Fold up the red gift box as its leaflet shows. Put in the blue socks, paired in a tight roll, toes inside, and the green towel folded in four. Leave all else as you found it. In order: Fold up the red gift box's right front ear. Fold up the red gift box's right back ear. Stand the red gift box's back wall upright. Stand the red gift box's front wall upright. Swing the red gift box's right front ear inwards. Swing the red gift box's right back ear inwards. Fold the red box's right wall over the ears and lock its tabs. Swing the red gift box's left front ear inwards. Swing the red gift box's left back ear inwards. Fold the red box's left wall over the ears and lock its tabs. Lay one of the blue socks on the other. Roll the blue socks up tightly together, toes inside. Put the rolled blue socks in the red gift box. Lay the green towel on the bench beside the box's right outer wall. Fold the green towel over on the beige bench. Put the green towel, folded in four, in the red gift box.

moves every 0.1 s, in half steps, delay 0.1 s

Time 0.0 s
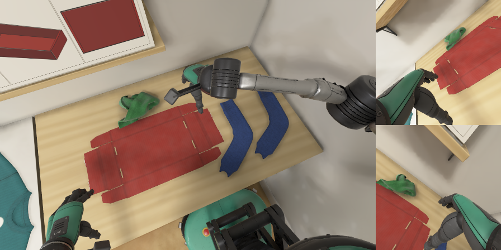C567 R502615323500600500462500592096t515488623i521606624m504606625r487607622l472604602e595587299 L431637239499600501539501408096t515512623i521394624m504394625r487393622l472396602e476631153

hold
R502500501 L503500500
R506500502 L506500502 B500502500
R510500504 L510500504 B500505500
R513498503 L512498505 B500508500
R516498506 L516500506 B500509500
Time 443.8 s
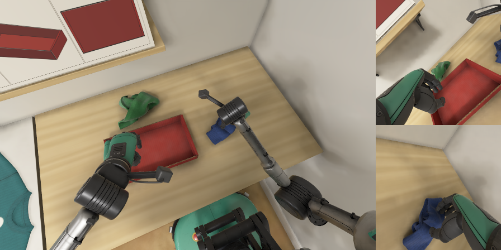C567 R535655319490599488560516579044t515517625i521576626m504576626r487576622l473579609e579641250 L461624280498600508519508402018t515470624i521437625m504437625r487436622l472434609e423587179

R503506503501500498500e510500506
R506512505504500495500e519502509
R506514505505500497500e520502507
R505516504505500497500
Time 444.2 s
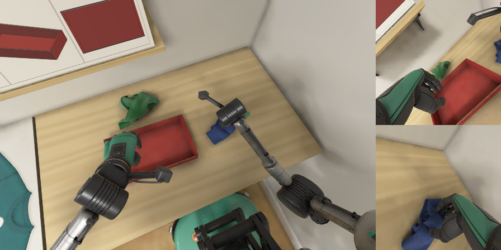C567 R536656320492599490560513579044t515517625i521576626m504576626r487576622l473579609e581641251 L461624280498600508519508402018t515470624i521437625m504437625r487436622l472434609e423587179

R503516503505500497500
R502516501504500495500
R502516501504500495500
R503514500
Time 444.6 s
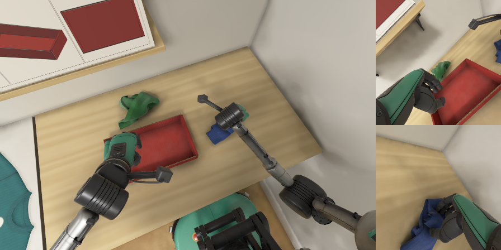C567 R537660321495600493560509579044t515517625i521576626m504576626r487576622l473579609e583641251 L461624280498600508519509402018t515470624i521437625m504437625r487436622l472434609e423587179

R501510498504500498500
R500506500
R500502500
hold
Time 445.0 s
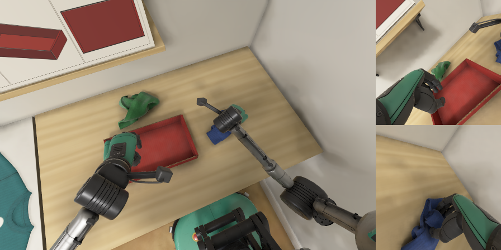C567 R537662321496600495560507579044t515517625i521576626m504576625r487576622l473579609e584642250 L461624280498600508519509402018t515470624i521437625m504437625r487436622l472434609e423587179

hold
R502500501499500502500t500504500i500497500m500497500r500497500l500497500
R505500504t500506500i500494500m500491500r500494500l500491500
R503500505496500502500t500506500m500493500l500495500
R503500505t500505500i500494500m500495500r500494500l500495500
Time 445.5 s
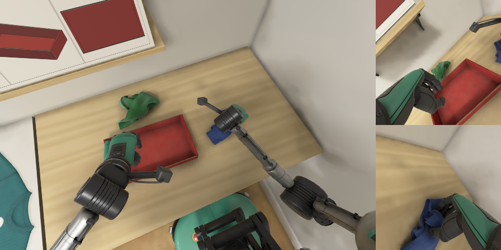C567 R537661321495600495560507579037t515520625i521573626m504573625r487573622l473575609e584642250 L461624280498600508519508402018t515470624i521437625m504437625r487436622l472434609e423587179

R503500505t500505500i500494500m500496500r500495500l500496500
R505502504499500502500t500504500
R505500504t500503499r500494500l500493500
R505500504497500503500t500508498i500495499m500497499r500493500l500493500
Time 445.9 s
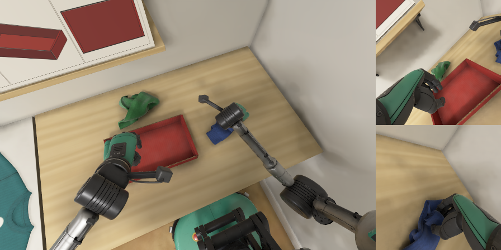C567 R538661322495600493560509579025t515526625i521566626m504566625r487567622l473569609e584641251 L461624280498600508519508402018t515470624i521437625m504437625r487436622l472434609e423587179

Rt501511497i500494498m500496499
Rm500497499
Rt500504499r500498500l500499500
Rt500499500i500500501l500499500
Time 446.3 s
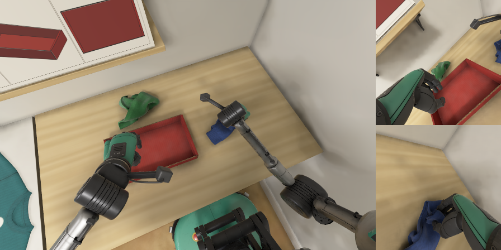C567 R538661323493599492560511579011t516535622i521561624m504562624r487560622l473562609e584641251 L461624280498600508519508402018t515470624i521437625m504437625r487436622l472434609e423587179

Rt500499501
R502500501t500504499i500497499m500498500l500499500
R503500503499500502500t500506499i500496499r500499500l500498500
R503500505t500506499i500496499m500498500r500498500
R503500505496500502500m500498500
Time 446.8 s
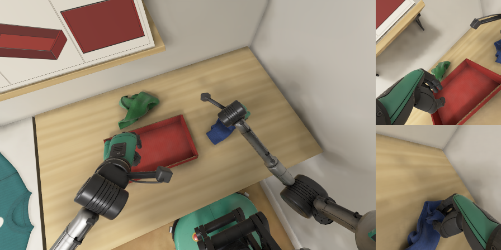C567 R539661323493599491560511579009t516536622i521560624m504561624r487558622l472560609e584641251 L461624280498600508519508402018t515470624i521437625m504437625r487436622l472434609e423587179

R506500505496500502500t500505499i500496499m500498500r500498500l500499500
R505500504t500506498m500497499l500498500
R503500503499500502500i500496499r500498500
hold
